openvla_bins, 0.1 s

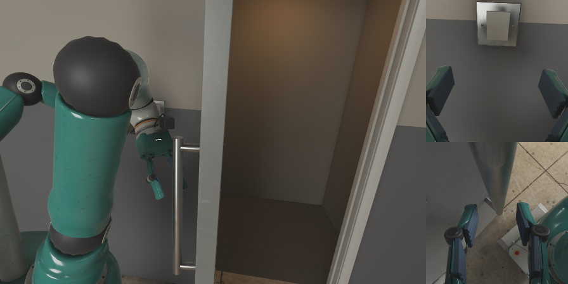R -95 104 508, 39 90 -21, -75 17 -64, 46. L -316 -115 1054, 14 -30 94, 99 9 -12, 96. Camera 1400, 5 -95 -30

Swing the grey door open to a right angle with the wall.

122 125 135 136 126 135 177 128 128 128 128 128 128 254
